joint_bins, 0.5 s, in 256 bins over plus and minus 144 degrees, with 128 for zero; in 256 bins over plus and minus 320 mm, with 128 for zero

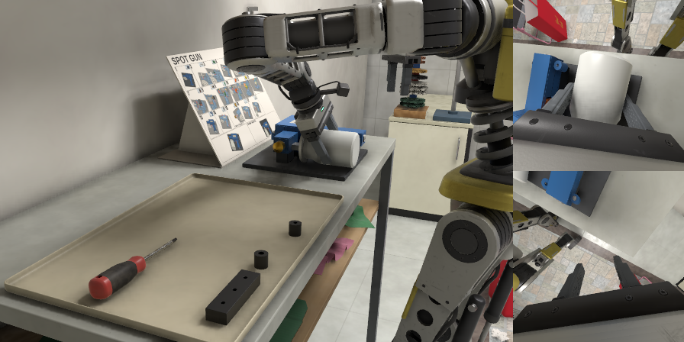R joints 92 65 -88 131 93 -92 4, 329 -229 171, 0 0 -100, 88 -48 0, 54. L joints 82 42 -105 111 102 -52 -104, 345 50 62, -20 -48 -86, -30 86 -41, 83. Torso joints 467. Base. Camera -328 1050 391, 64 -70 -31, -74 -68 1

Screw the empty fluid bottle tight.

128 128 128 128 128 128 128 125 134 100 121 104 139 96 142 184 127 128 128 128
